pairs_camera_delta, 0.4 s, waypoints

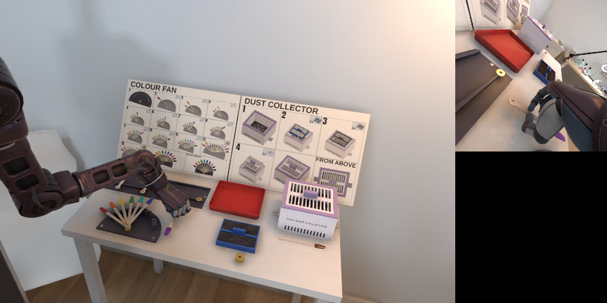R -149 189 990, -5 84 54, 95 20 -23, 0, tips 15 30 90, 16 46 92, 6 37 53, -8 34 48, -17 32 45. Base. Camera 722, 5 -84 -55

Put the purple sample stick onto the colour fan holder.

position x=-6 y=-19 z=-15 rotation rx=+1.5 ry=-20.3 rz=-15.5 thumb thumb_x=+1 thumb_y=+5 thumb_z=-2 index index_x=+0 index_y=-4 index_z=-2 middle middle_x=+0 middle_y=+0 middle_z=+0 ring ring_x=+0 ring_y=+0 ring_z=-1 little little_x=+1 little_y=+0 little_z=+0 | base forward=+0 left=+0 turn_left=+0.0
